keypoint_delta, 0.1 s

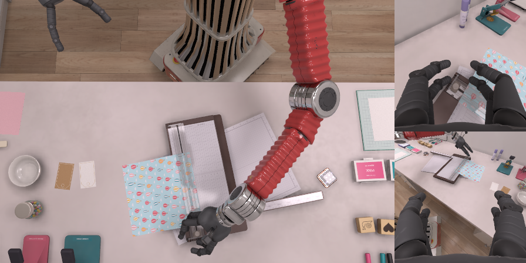R -307 782 416, 48 54 -69, -81 -3 -59, 126, tips 18 -74 147, 18 74 147, -18 74 147, -18 -74 147. L -15 957 -145, -60 65 -47, -67 -9 73, 36, tips 18 26 146, 18 -26 147, -18 -26 146, -18 26 147. Camera 1035, 0 98 18, 100 0 0

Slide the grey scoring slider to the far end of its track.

R500500500500500500500500500 L500501499497500503504500497t500500500i500500500m500500500r500500500
